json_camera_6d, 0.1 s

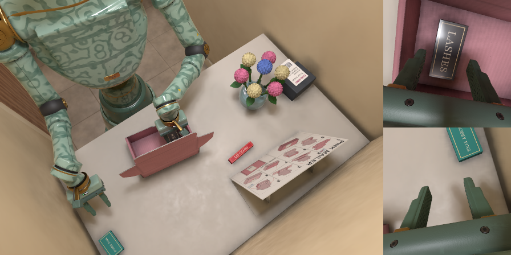R -317 278 1004, 30 74 60, -85 50 -18, 46. L -64 34 1131, 10 52 85, -90 40 -15, 58. Base. Camera 1148, -1 -35 -94
{"right": {"position": [-0.317, 0.278, 1.004], "rotation": [0.429, 0.460, -0.777, -0.850, 0.496, -0.176], "gripper": 0.046}, "left": {"position": [-0.064, 0.034, 1.131], "rotation": [0.417, 0.750, -0.513, -0.904, 0.403, -0.146], "gripper": 0.058}, "base": [0.000, 0.000, 0.000]}

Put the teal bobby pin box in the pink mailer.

{"right": {"position": [-0.309, 0.300, 0.998], "rotation": [0.441, 0.453, -0.774, -0.841, 0.510, -0.181], "gripper": 0.060}, "left": {"position": [-0.038, 0.014, 1.100], "rotation": [0.361, 0.782, -0.509, -0.928, 0.355, -0.113], "gripper": 0.058}, "base": [0.000, 0.000, 0.000]}
